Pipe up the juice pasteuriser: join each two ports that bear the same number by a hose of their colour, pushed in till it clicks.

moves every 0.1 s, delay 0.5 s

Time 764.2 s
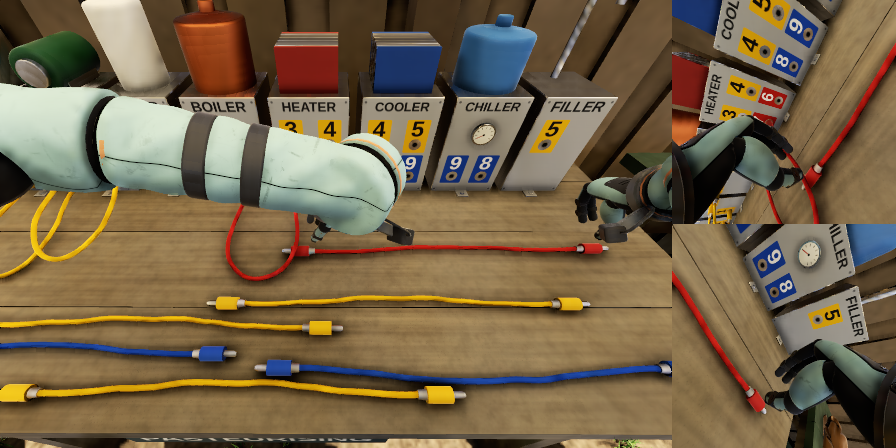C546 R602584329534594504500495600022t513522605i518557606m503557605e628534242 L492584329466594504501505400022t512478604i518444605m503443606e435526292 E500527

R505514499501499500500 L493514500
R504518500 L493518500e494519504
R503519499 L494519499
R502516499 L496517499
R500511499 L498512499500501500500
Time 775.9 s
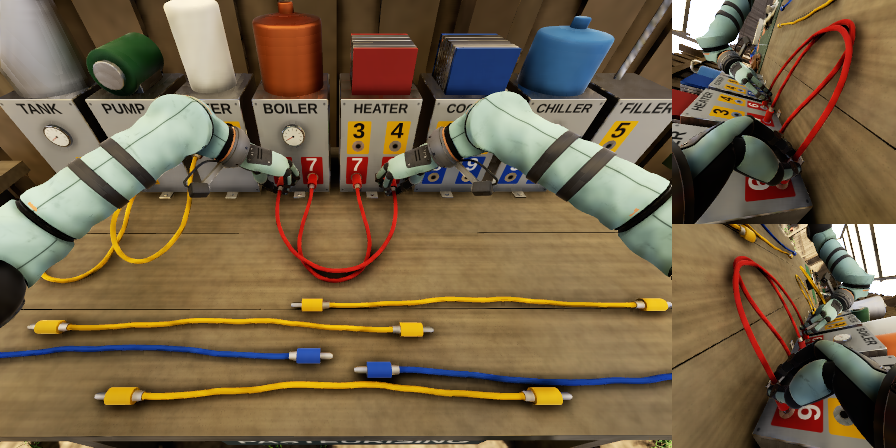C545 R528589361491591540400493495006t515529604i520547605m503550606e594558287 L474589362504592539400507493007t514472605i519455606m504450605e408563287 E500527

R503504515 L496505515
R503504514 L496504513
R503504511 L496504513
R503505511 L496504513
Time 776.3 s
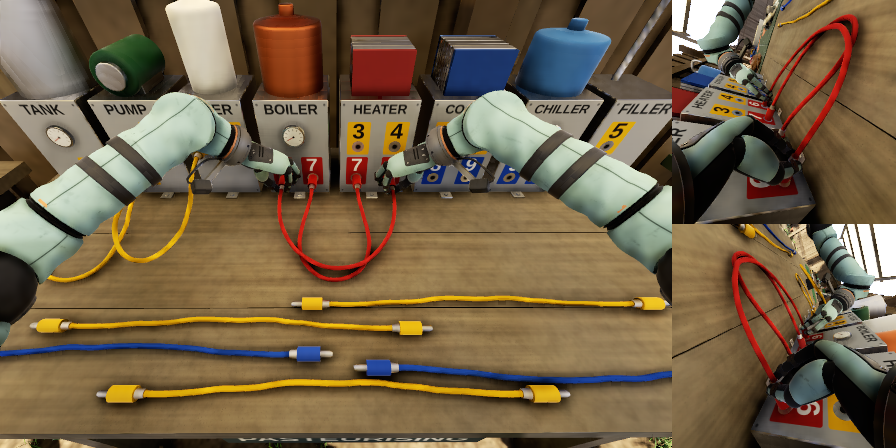C545 R528589364491591540400493494006t516530604i519547606m504550606e592558289 L474589364505592539400508494006t517471604i519454606m504450605e410564290 E500527

hold
hold
R502503505t497525488i498480491m500489495e504495499 L498502506t498475489i497521490
R501501499t497523489i498482491 L499500500t498477490i497519491m500510496
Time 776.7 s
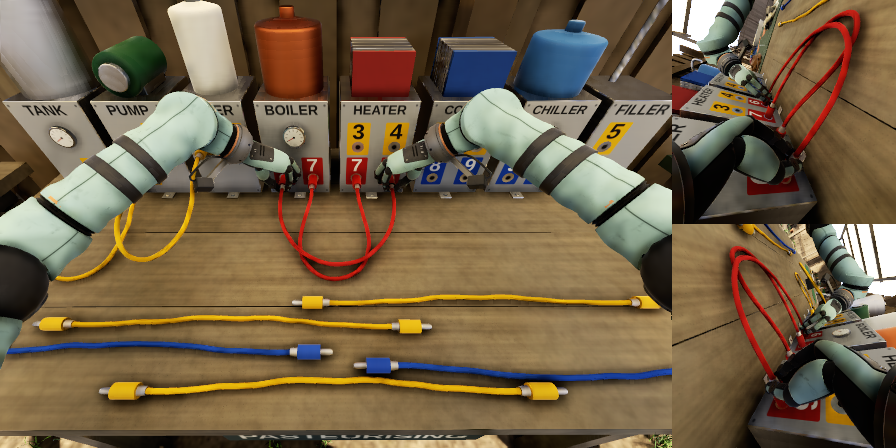C545 R528590367491591540400493494005t519531604i519548606m504550606e589559291 L473589367505592539400508494007t518471604i519454606m504450605e412564292 E500527

R500499497t497522490i498482492m500490495 L499499498t498478491i497518492m500509497
R500498496t498521491i500483493m500490496 L499498496t499479491
Ri499484493 Lt499479492i498517493
Rt498520492i495485494
Ri493487494m500491496 Lt499479492
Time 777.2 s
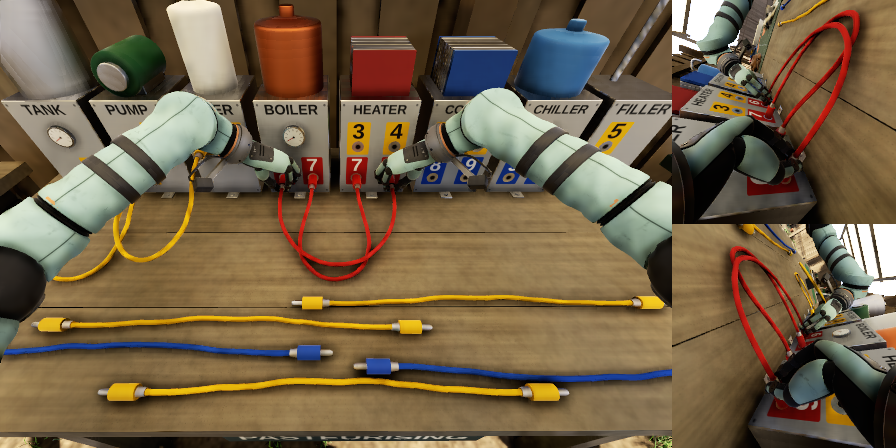C545 R528589365491591540400493494006t518531604i518548606m504551606e590558290 L474589365505592539400508494007t517471604i519454606m504450605e412564290 E500527

R500498498i499485493
L500498499
hold
hold
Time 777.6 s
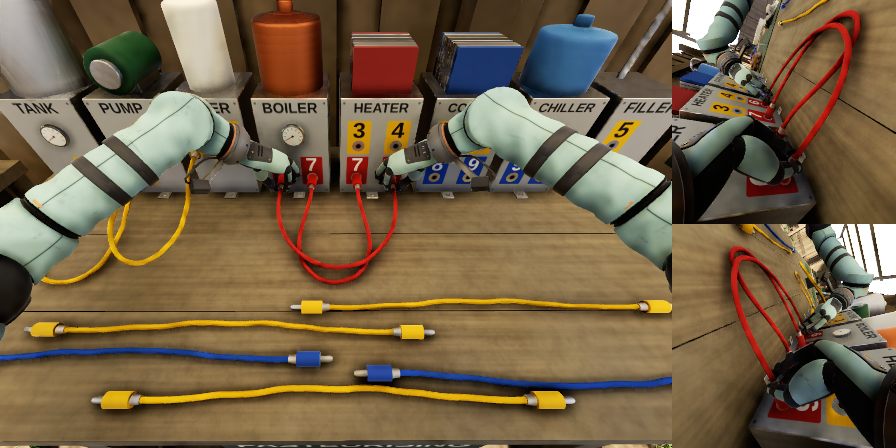C546 R528589362492591540400493495006t517530604i521547606m504550606e593556286 L474588362504592539400507494007t516472604i517454606m503450605e409563287 E500527

hold
L500498498
hold
hold
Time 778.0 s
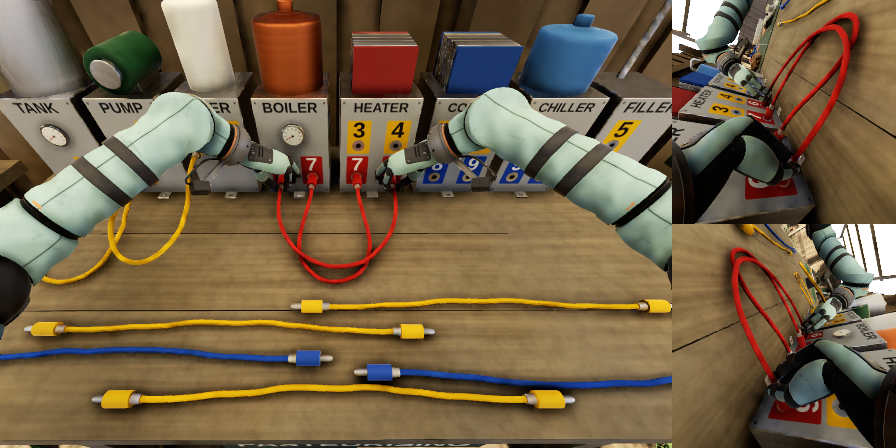C546 R528589362492591540400493495006t516530604i521547606m504550606e593556286 L474589362504592539400507494007t513472605i514454606m503450605e409563286 E500527

hold
Rt499520492i495487494
Rt499517493i496489495m500493497 L499498499t502481493i502514494m501506497
Rt498507497i498496497m499499498 L498497499t501492497i502505498m501500499
Rt498496500i500507500m499504500 Lt500502500i503493500m501495500
Rt498492500i500509500m500506500 L498497500t500506500i503489500m500494500
Rt497491500i499509500m500506500 L499497499t499507500i502489499m500494500
Rm500504500 Lt499506500i502492499
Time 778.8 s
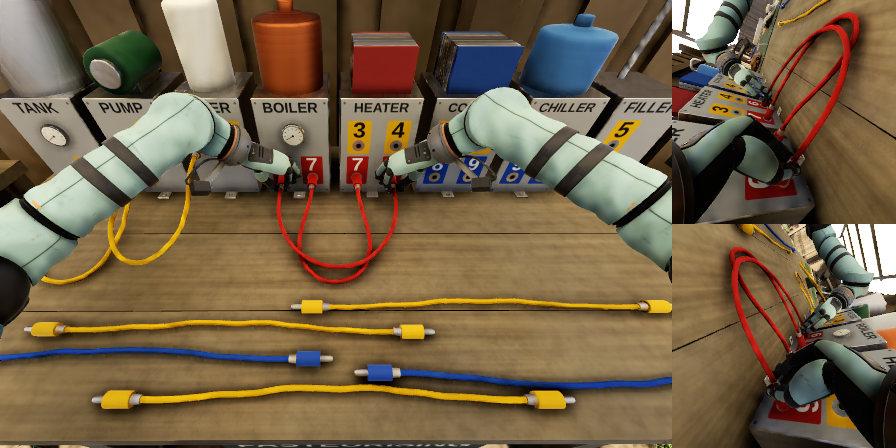C546 R528589362492591540400493495006t516530604i520547606m504550606e593556286 L474589362504592539400507493007t513472605i514455606m503451605e408563286 E500527

Rt499498500i499502500m500501500 Lt499502500i501497500m500499500
Li501500500
Lt500499500i500501500
R500497498 L500497498
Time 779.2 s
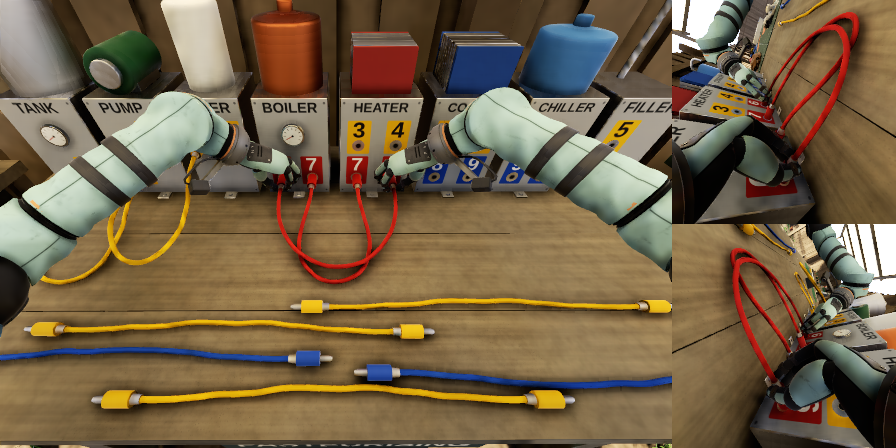C546 R528589362492591540400493495013t514527604i519552605m503554605e593556286 L473588362504592539401507493013t514474605i516449606m504446605e408563286 E500527

R500496498
R500495498 L500496498
R501491496 L499491496500499500500
R501484493500501500500 L497483493500497500500
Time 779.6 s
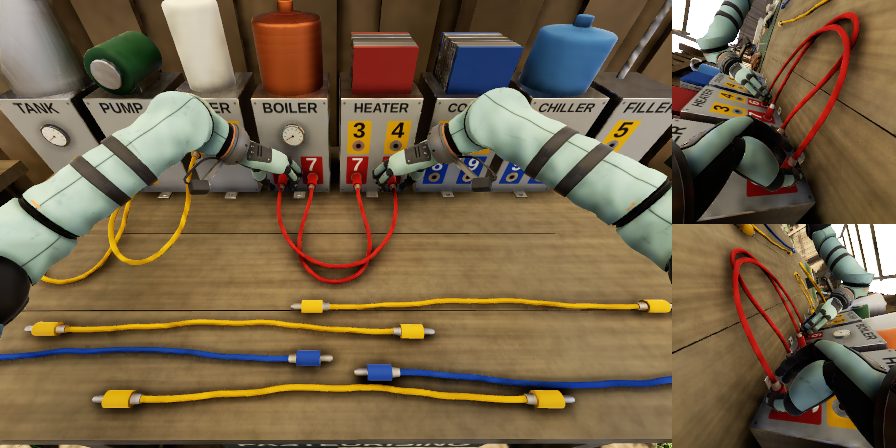C546 R528589362492591540400493495023t512521604i518557605m503557605e593556286 L473588362504592539401507493024t512479605i518442605m504443605e408563286 E500527

R501475486500505500500 L493474487500492500500
R503466479499510500500 L488465479500485500500
R503464472499515500500 L484461473500479500500
R502466468499518500500 L481462469499474499500
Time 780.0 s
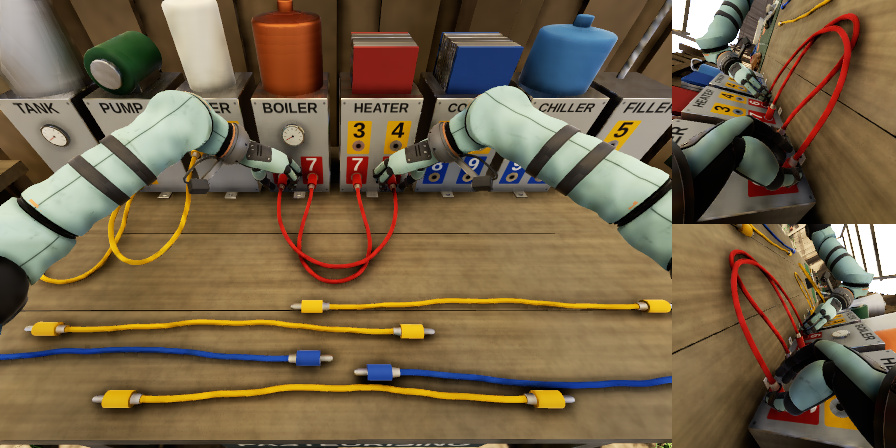C546 R528588362492591540400493495023t513522604i518557605m503557605e594556286 L473588362504592539401507493022t513478605i518443605m504443605e408562286 E500527

R502470467499521501500 L479468468498471499500
R502475467499523501500 L477473468498470499500
R503481468498526501500 L475479469498471499500
R504486469498528501500 L473485469498473500500
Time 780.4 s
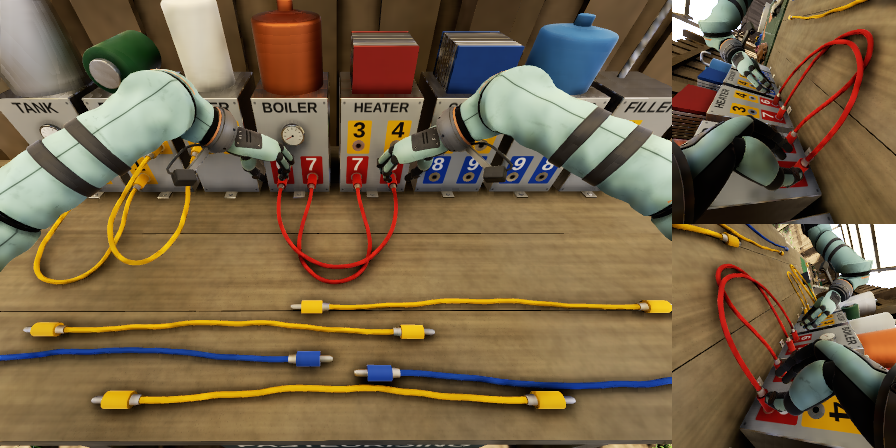C546 R529578356495592540400493503023t513522604i518557605m503557605e599549283 L470577356499592539402507480022t513478605i518443605m504443605e401556283 E500527

R503490470498529501500 L473490470499474500500
R503493471498530501500 L473494472499476500500
R503496473499530501500 L473498474498478500500
R503499475499530501500 L473501475498479500500
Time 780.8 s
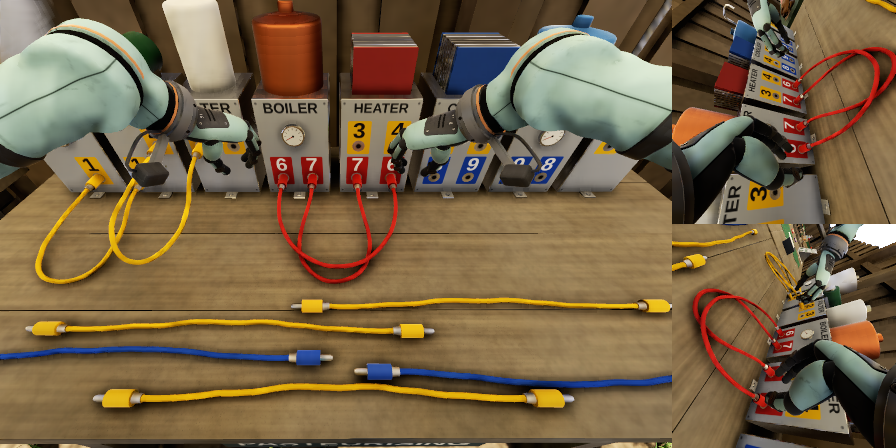C546 R531565342507592539406493534023t513522604i518557605m503557605e608537275 L460563343484593534420508441022t513478605i518443605m504444605e390543275 E500527

R504501475498530501500 L473503475498479500500
R504501475498529501500 L473503476498480500500
R504500477498527501500 L475503477499482500500
R503500480498525501500 L478502479499483500500
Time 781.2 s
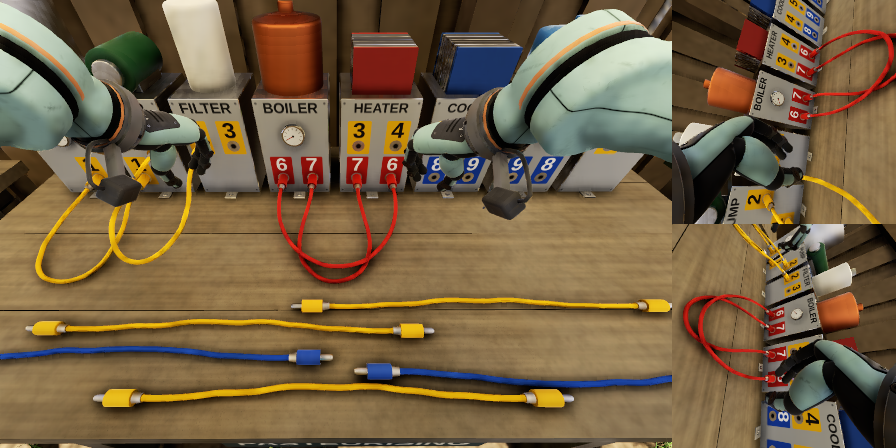C546 R533561329522592531430493571023t513522604i518557605m503557605e608527272 L448559330473593525449508415022t513478605i518443605m504444605e383534265 E500527

R503501484498520500500 L483502484498487500500
R502500489499513500500 L489500490499491500500
R501499493499508500500 L494499494499495501500
hold
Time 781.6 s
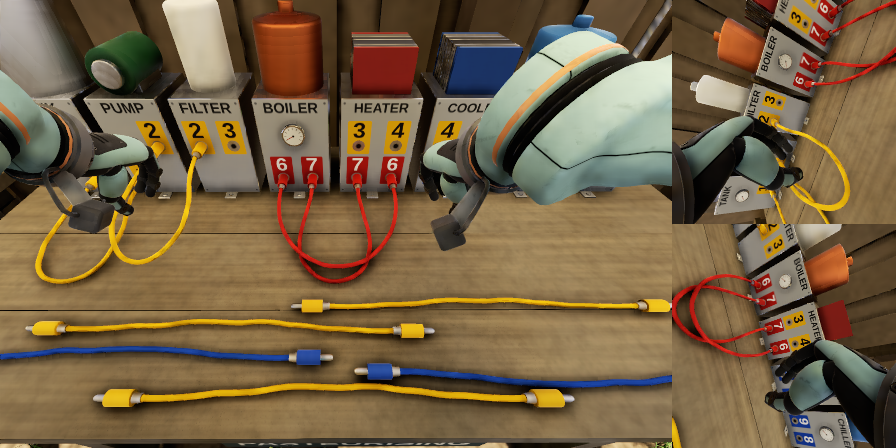C546 R535562318532593518469492595023t513522604i518557605m503557605e602517273 L436561319468594514478507403022t513478605i518443605m504444605e378529256 E500527

hold
hold
hold
hold
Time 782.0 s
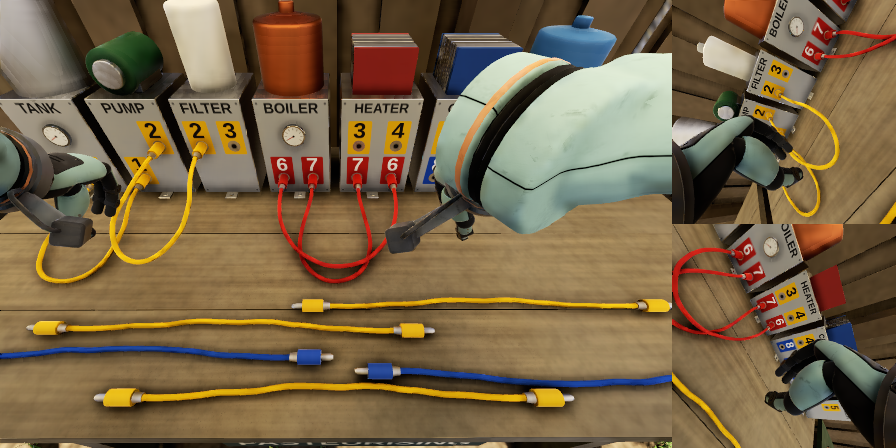C546 R537562311535594507498494600023t513522604i518557605m503557605e595509273 L428562312466594506498506400022t513478605i518443605m504444605e376528250 E500527

hold
R501499499 L502498499
hold
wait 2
B497504500
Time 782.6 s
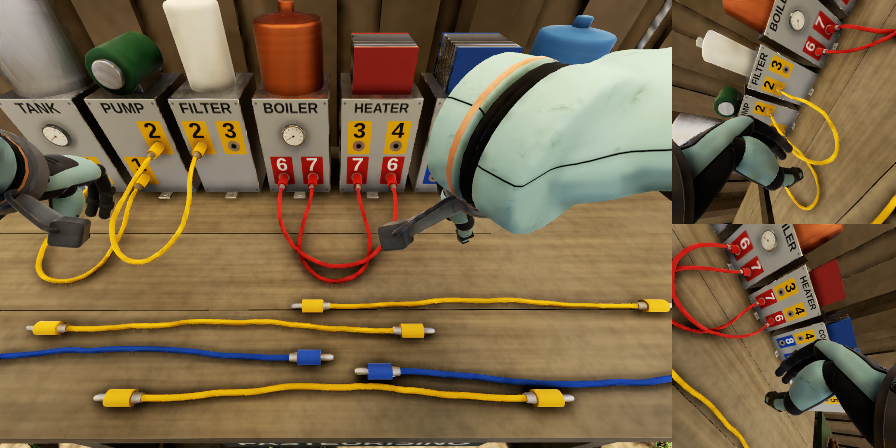C546 R537562310535594505501495600023t513522604i518557605m503557605e594508273 L427562311466594505499505400022t513478605i518443605m504444605e376527250 E500527

B488514500
B478525500
B472533500
L494498494501500499500 B470535501
B474531501
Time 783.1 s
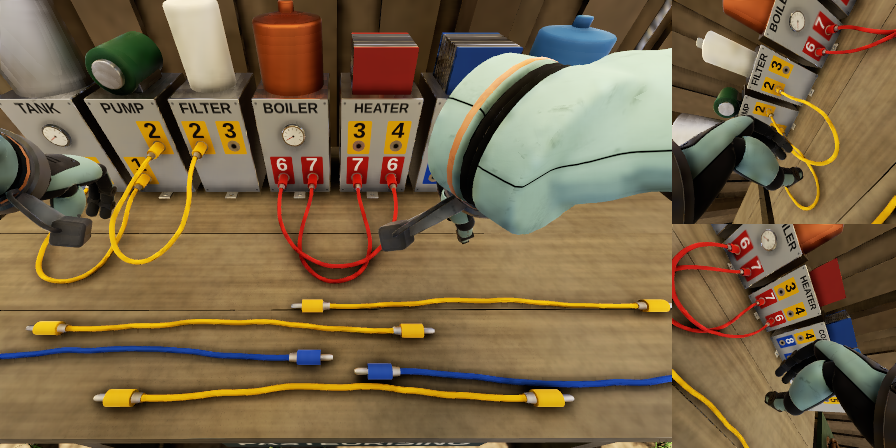C546 R537562310535594505501495600023t513522604i518557605m503557605e594508273 L427562311466594505499505400022t513478605i518443605m504444605e376527250 E500527

B483521500
R506502504500500501500
R507502504
hold
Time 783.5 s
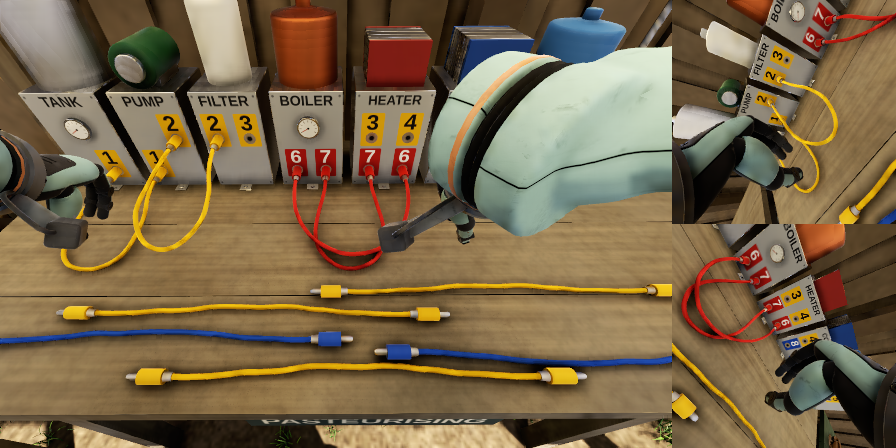C546 R536562309534594505501495600023t513522604i518557605m503557605e593507272 L427562310465594505499505400022t513478605i518443605m504444605e375527249 E500527

hold
hold
hold
hold
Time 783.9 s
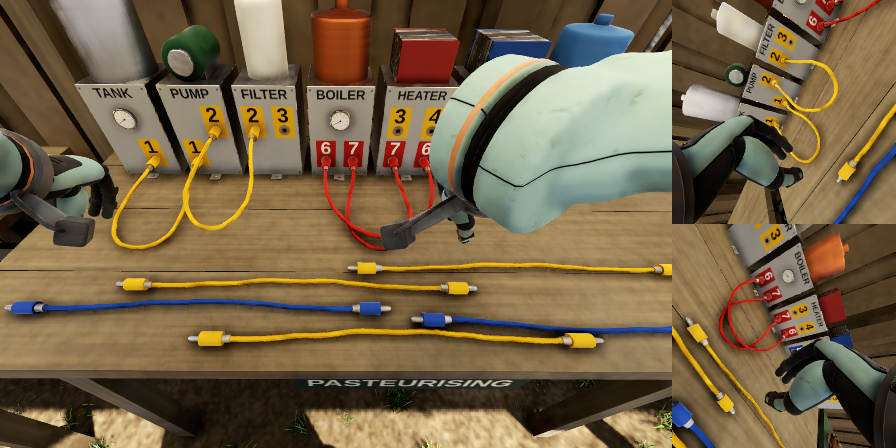C545 R538562311535593505501494600023t513522604i518557605m503557605e597509275 L428563312466594506499506400022t513478605i518443605m504444605e379528253 E500527

hold
hold
hold
R500506498 L500506498
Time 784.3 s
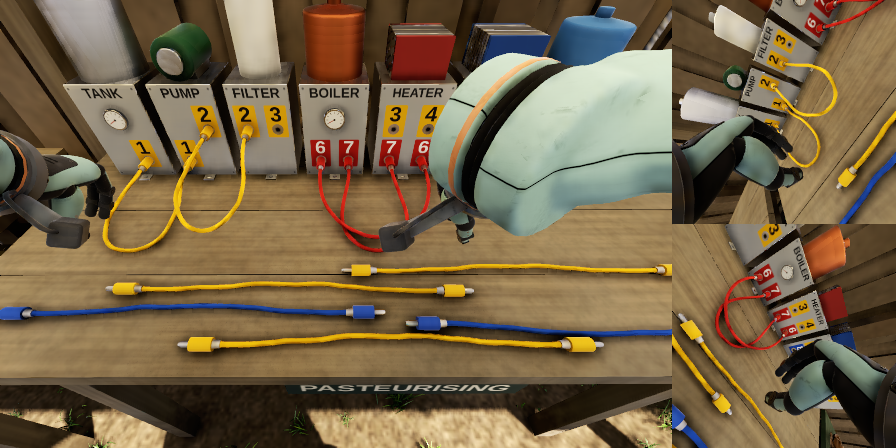C546 R537562310535594505501494600023t513522604i518557605m503557605e594508273 L427562311466594505499505400022t513478605i518443605m504444605e376527250 E500527

R501516498 L501516498
R502526498 L502526498
R503532498 L502532498
R503533498 L502532498
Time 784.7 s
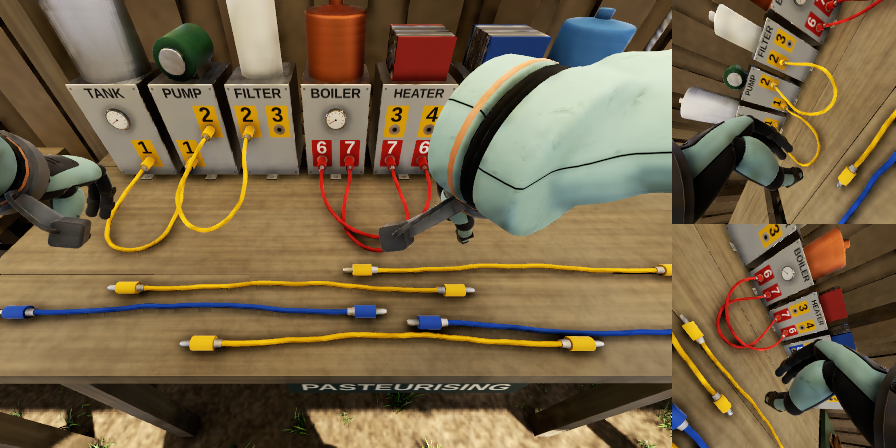C546 R537562310535594505501494600023t513522604i518557605m503557605e594508273 L427562311466594505499505400022t513478605i518443605m504444605e376527250 E500527

R502530497 L502529498
R501522497 L502522497
R501514498 L501513498
R501506498 L501506499
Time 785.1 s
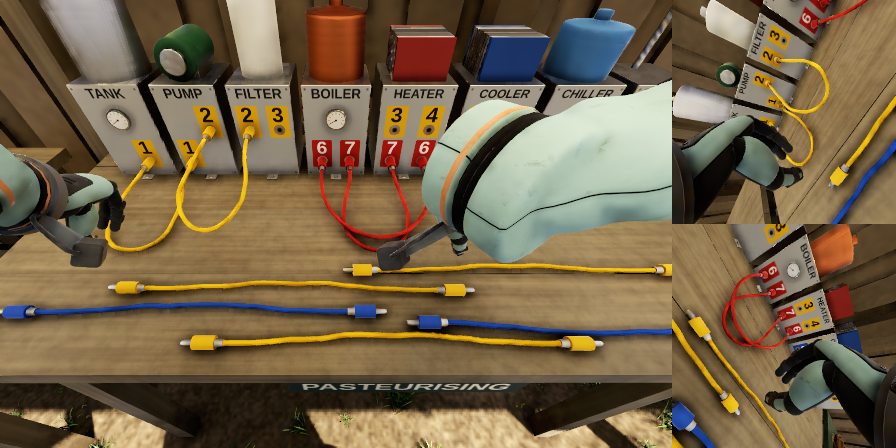C545 R537570310535594505501494600023t513522604i518557605m503557605e594511275 L427570311466594505499505400022t513478605i518443605m504444605e376530251 E500527

hold
hold
hold
R503506500 L498506499500501500500
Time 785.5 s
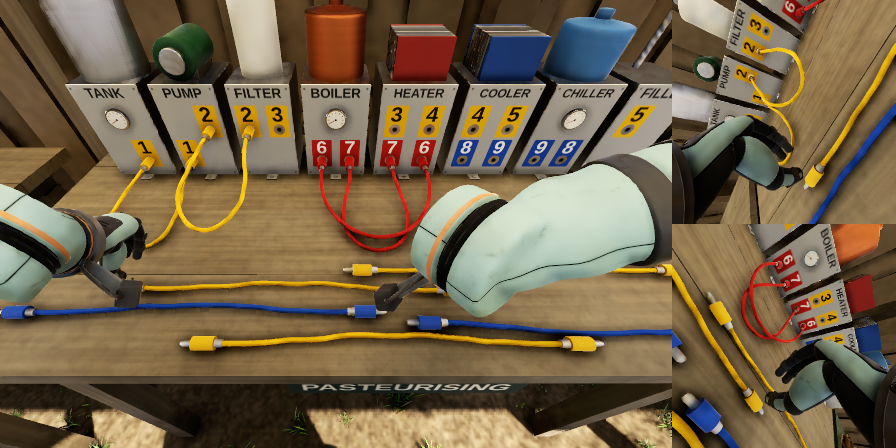C546 R538583309535594505501494600023t513522604i518557605m503557605e593517279 L428583310466594505499505400022t513478605i518443605m504444605e375534252 E500527

R506514500499500501500 L496514500
R506518499 L496518500
R505519499 L497519500500501500500
R503517499 L498516499
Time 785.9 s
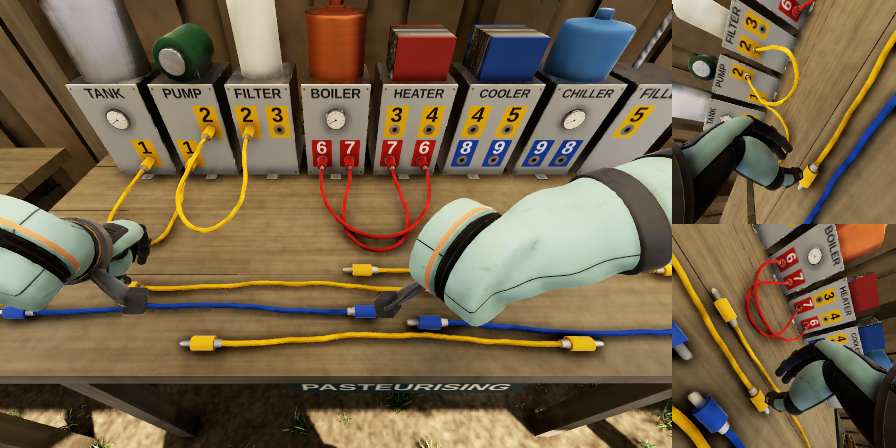C546 R538585309535594505501494600023t513522604i518557605m503557605e593519280 L428585310466594505499505400022t513478605i518443605m504444605e375535253 E500527

R501512499 L499512498
R501507499 L500507499
R501503499 L501502499
hold
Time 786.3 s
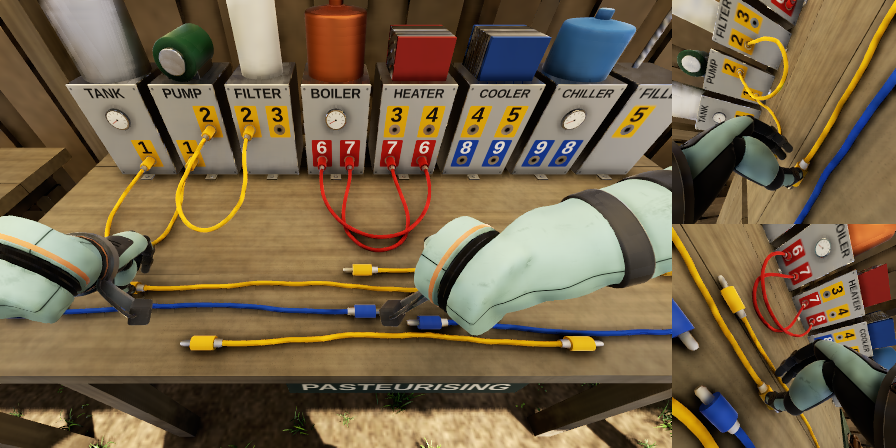C546 R540592309534594504501495600023t513522604i518557605m503557605e594523281 L426592311466594505498505400022t513478605i518443605m504444605e374538252 E500527

R500500499
Ri500499500 Li500501500
hold
Rt501503500i500497500m500497500 Lt501498500i500503500m500503500
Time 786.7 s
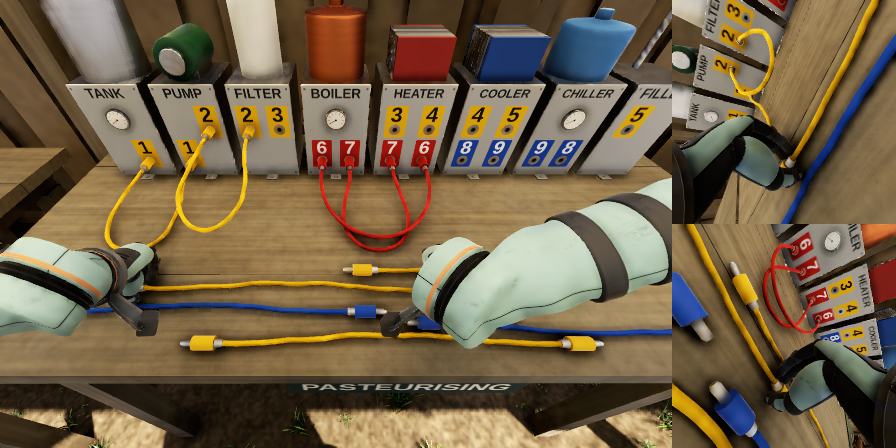C545 R540597309534594504501495600023t513522604i518557605m503557605e594527283 L426597311466594506498505400022t512478604i518443605m504444605e374540253 E500527

Rt501505500i500495500m500495500 Lt501495500i500505500m500505500
Ri500494500m500495500 Lm500505500
Ri500493500m500494500 Lt501495500i500506500m500505500
Rt500503500i500492499m500494499 Lt500496500i500507500m500505500
Rt500503500i501491499m500499499 Lt500499500m500501500
Rt500499500i501491499 Lt500501500i500509499
Ri500492499 Li500510499
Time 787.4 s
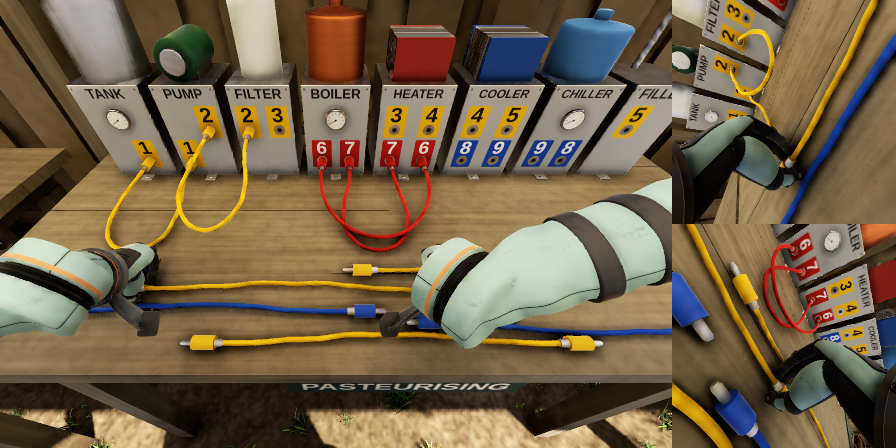C545 R540597310534594505501495600018t513525604i517556606m503554606e594527283 L426597311466594506498506400018t512475604i517444606m504447605e374541253 E500527

Ri500492499 Li500510499
Rt500505499i500495498m500499500 Lt500498500i501509499
Rt501513497i500491496m500497499 Lt501491498i500510497m500504499
Rt501519494i499488494m500494498 Lt502484495i500513494m500506498
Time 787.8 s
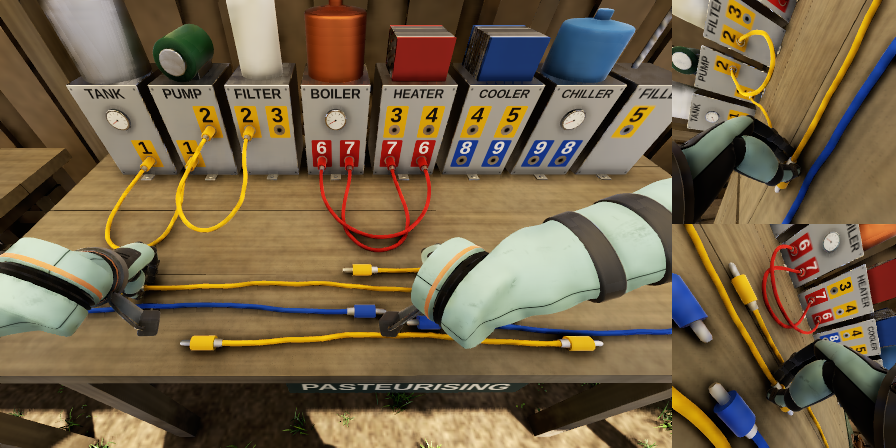C545 R540597310534594505501494600012t513526605i517552606m503550606e594527283 L426597311466594506498506400013t512473605i517446607m503449606e374540253 E500527

Rt501518493i499487494 Lt502480493i499515493m500508497
Rt501518493 Lt502480492i499514493
Rm501494498 Lt502481493m501508497
hold
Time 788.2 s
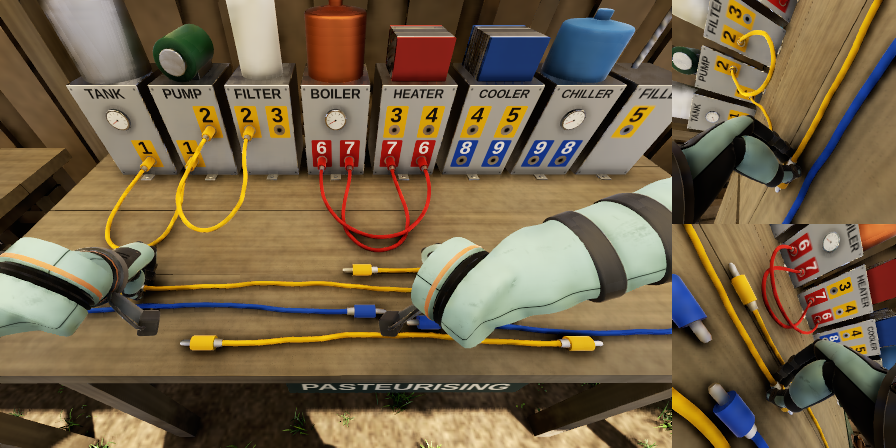C545 R540597310534594505501494600011t513526604i518547606m503551605e594527283 L426596311466594506498506400012t512474605i517451607m504449606e374540253 E500527

hold
R500490498 L500490499
R500477498499499500500 L500478499499501500500
R501462499500495500500t501515495i498488496 L500463498500504500500t501484494i498512495m500507497
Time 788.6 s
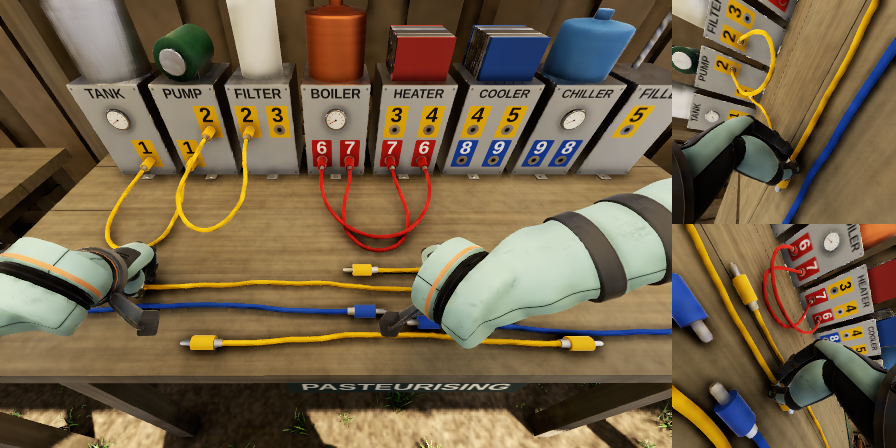C545 R540597310534594505501495600007t513529604i518547605m503551605e594527283 L426597311466594506498506400007t513471604i518454606m503450606e374540253 E500527

R500454498500491500500t501512496i499490496m500495498 L502454497500509500500t501487495i498510496m500506497
R500457499500484500500t501513495 L504456499500517500500t501485494i498511495m500507497
R500464502500477500500t501516494i499488495m500494498 L507463501500523500500t501483494i499513495
R500471506500474500500t501518494i498487495 L512470505500526500500t502481493i499514494m500508497
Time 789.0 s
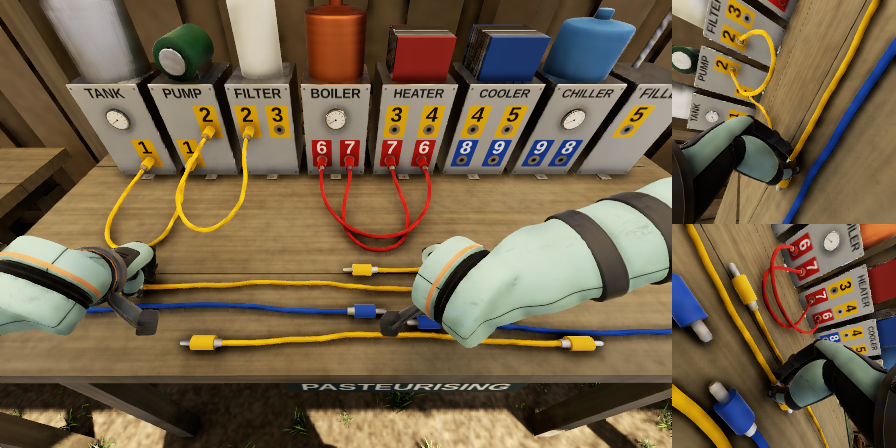C546 R540595309534594504501495600007t513529604i518546605m504551605e594526282 L426595311466594506498505400006t513471604i519454606m504450606e374540252 E500527

R500476509500473500500t501519493i498487494m500493497 L516475509500526500500
R500479511500473500500 L519479511500526500500
R499481512500473500500i500486494 L522481511501527500500
R498484513501473500500 L526483512501527500500
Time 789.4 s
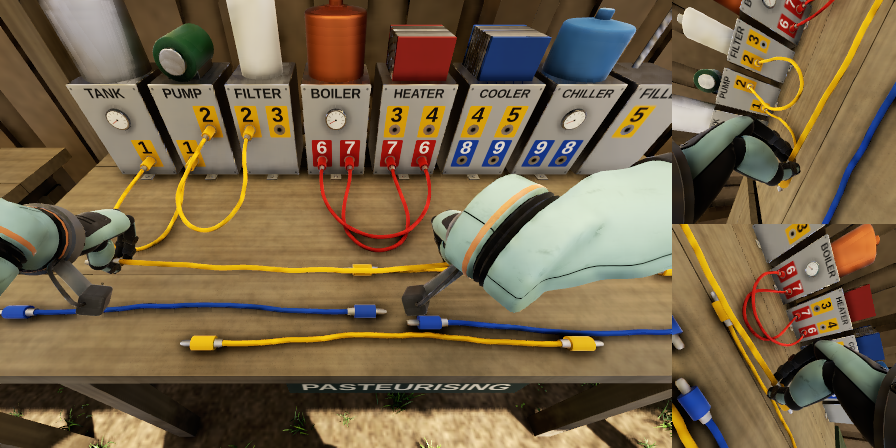C545 R540578310533594509486495599007t513528604i518546605m504550605e601519274 L426578311467594511483505402007t513471604i518454606m504450606e373532245 E500527

R496486514501473500500 L528486513501527500500e508504524
R494489515501473500500 L532490514501526500500e510505528
R491492516502473500500 L534492515501526500500
R490495517503473501500 L537495515502527500500
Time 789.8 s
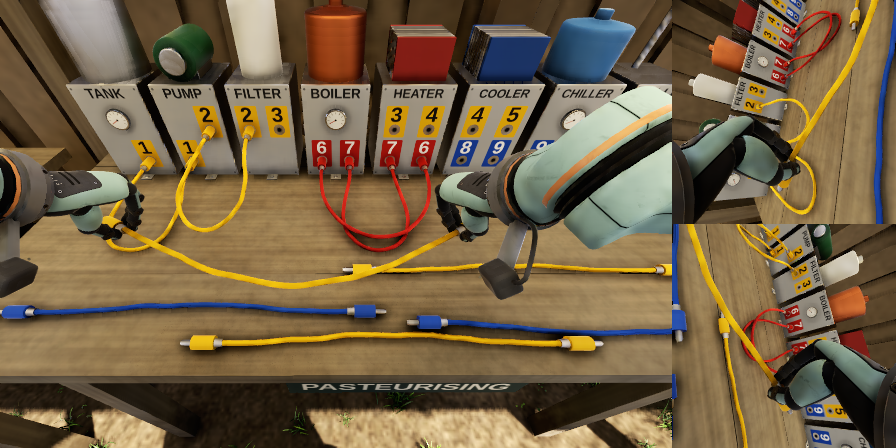C546 R539567314526594521448496585007t513529604i517546605m503550605e612522266 L433567315474594522446505416007t513471604i518454606m504450606e372529242 E500527

R489496516503473501500 L538496515502526499500
R488498514502476500500 L536497514502523499500
R489499512502479500500 L532499512502520500500
R492499509502484500500 L523499508502515500500
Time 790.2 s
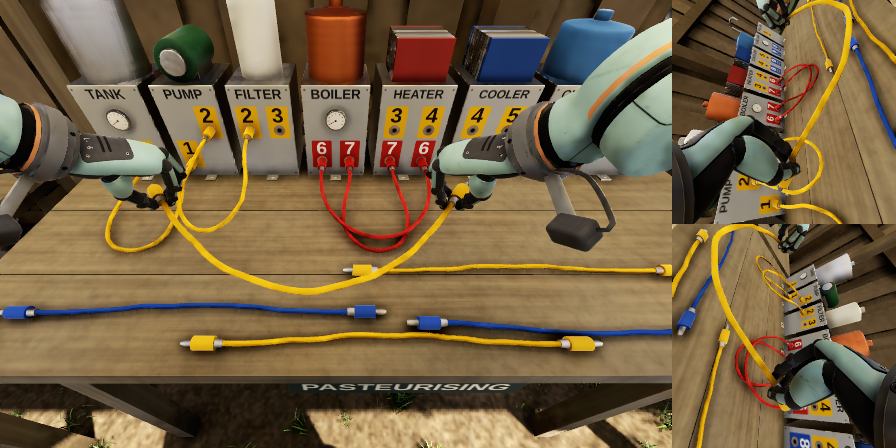C545 R537561321515594530418495557006t513528604i522544605m503550605e616525263 L446561321485594532417506445007t513471604i518454606m504450606e375531252 E500527

R495499505502490500500 L515499504502509499500
R497499501 L507499501501505499500
L502499499
R500498499500500500500
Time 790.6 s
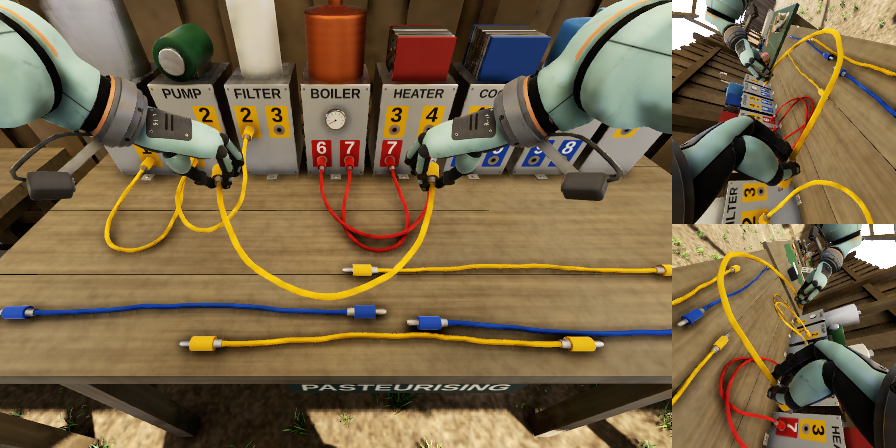C546 R531560328501593536402493520006t513528604i522544605m503550605e613530268 L463559328499593537402507481007t513471604i518454606m504450606e384536267 E500527

R500499499
hold
hold
hold
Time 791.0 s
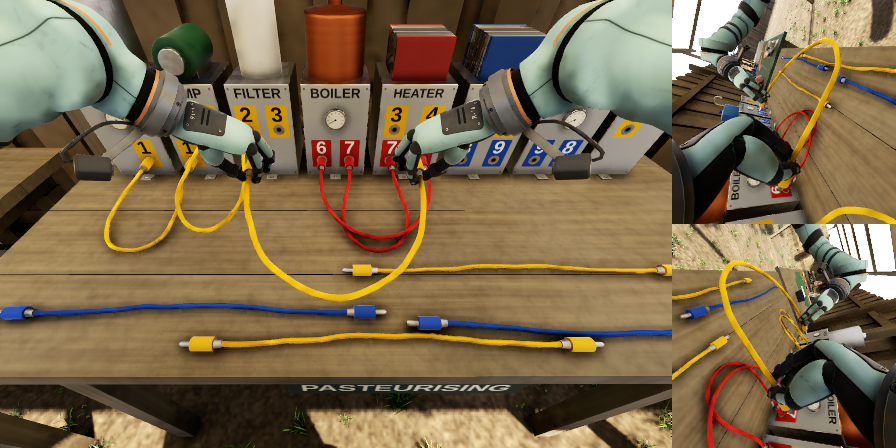C546 R528560331494592538400492504006t513528604i522544605m503550605e610534272 L471560331506592538400507498007t513471604i518454606m504450606e389539273 E500527

L499499499
hold
hold
hold
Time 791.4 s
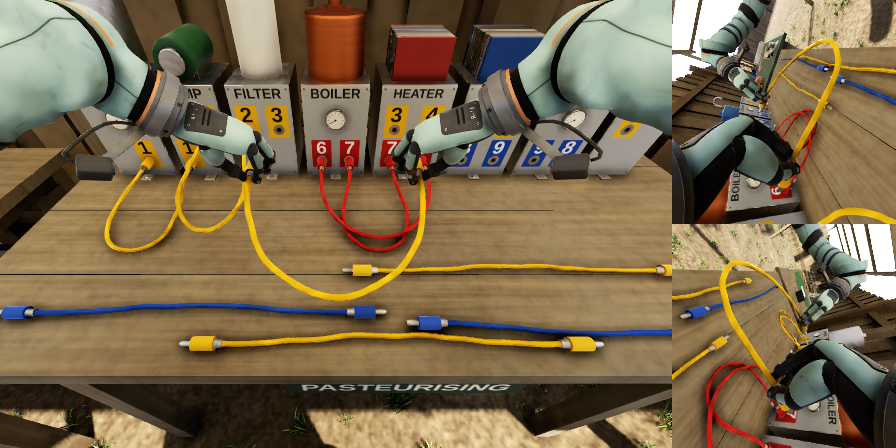C546 R528560332494592538400492504006t513528604i522544605m503550605e610534272 L471560331506592538400508498007t513471604i518454606m504450606e389540274 E500527

B504500500
L500498498 B515499500
B527498500
R501503504 B534497500
B532498500
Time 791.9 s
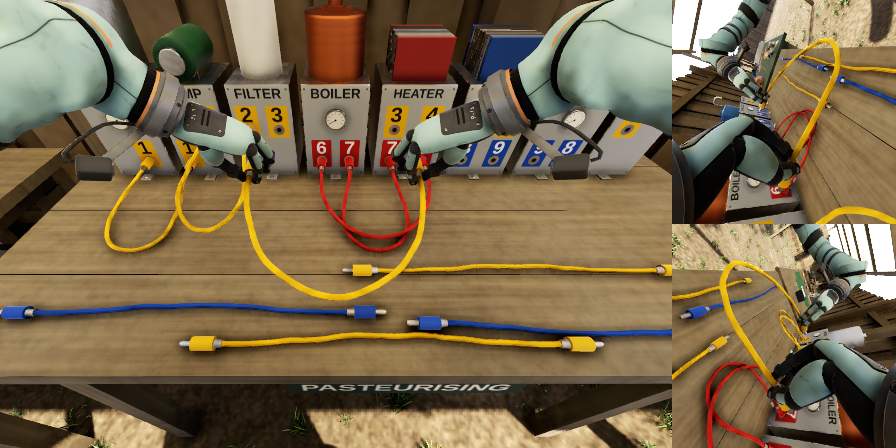C546 R528560332494592538400492504006t513528604i522544605m503550605e610534272 L471560331506592538400508498007t513471604i518454606m504450606e389540274 E500527

B522499500
B509499500
R499492490
hold
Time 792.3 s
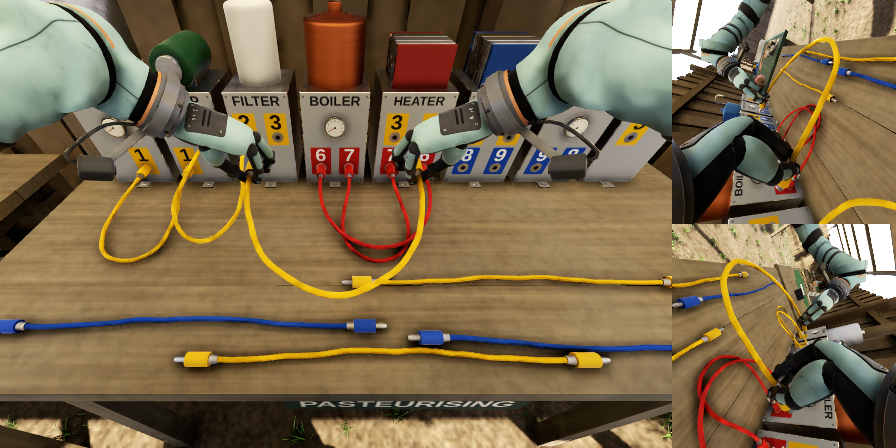C545 R528560333494592538400493504006t513528604i522544605m503550605e610534272 L471560332506592538400508498007t513471604i518454606m504450606e389540274 E500527

hold
hold
hold
hold
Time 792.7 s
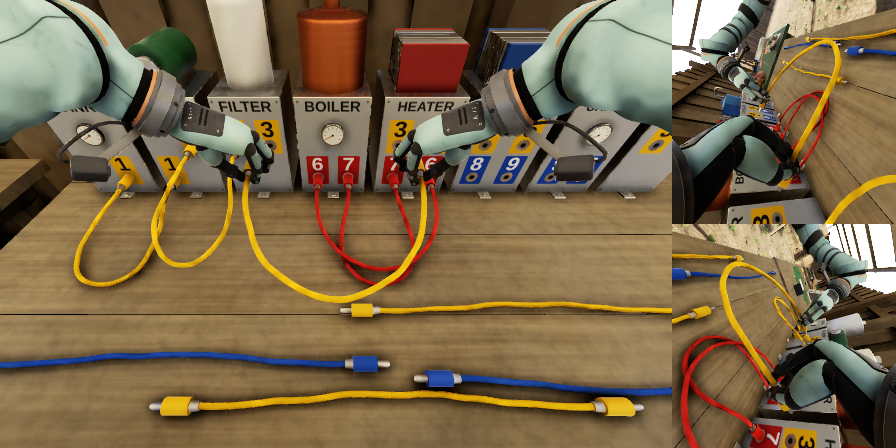C546 R529560330494592538400493504006t513528604i522544605m503550605e611533270 L471560330506592538400508498007t513471604i518454606m504450606e389539271 E500527

hold
hold
hold
L500499500
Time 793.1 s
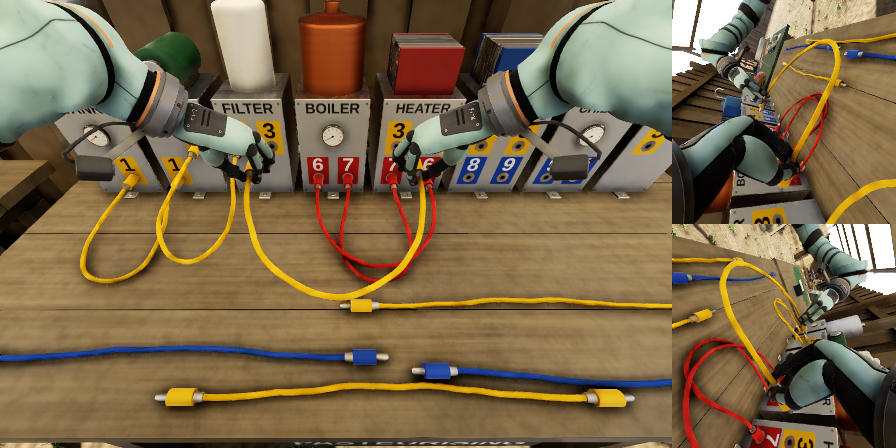C546 R528560332494592538400492504006t513528604i522544605m503550605e610534272 L471560331506592538400508498007t513471604i518454606m504450606e389540273 E500527

R500500502 L500500502
R500503508 L500503508501501500500
R500508516499499500500 L500508516501502500500
R500514525499498500500 L500513525501502500500
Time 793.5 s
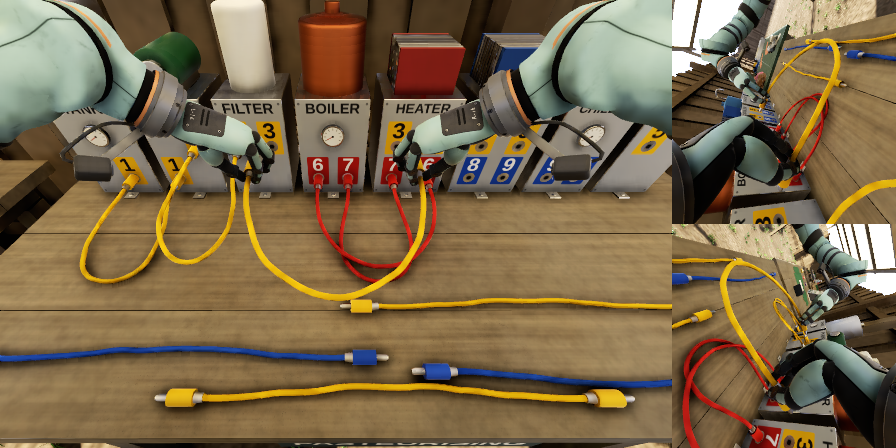C545 R529560332494592538400492504006t513528604i522544605m503550605e611534272 L471560331506592538400508498007t513471604i518454606m504450606e389540274 E500527

R500517531 L499515531501502501500
R499515531500499500500 L499515532501502501500
R499512527500499499500 L500512527501502500500
R500508519 L500507519501501500500
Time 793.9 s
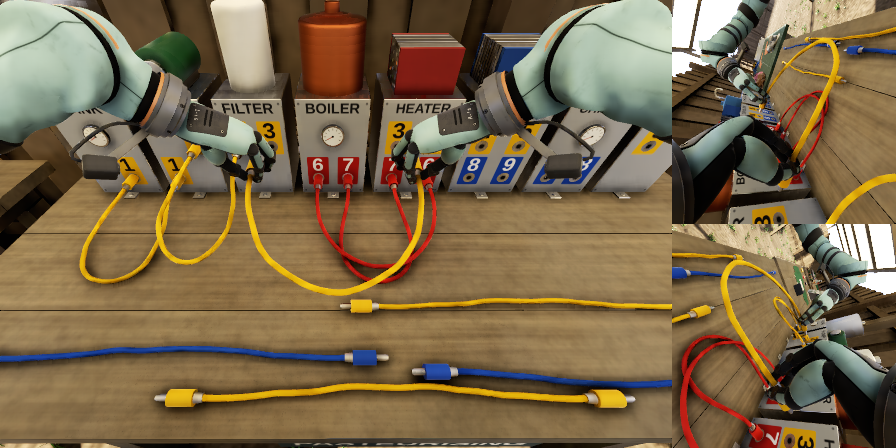C545 R529561335494592538400492503006t513528604i522544605m503550605e610535273 L471561334507592539400508499007t513471604i518454606m504450606e390541275 E500527

R500504511500500500500 L500503511
R500500504 L500500504
hold
hold
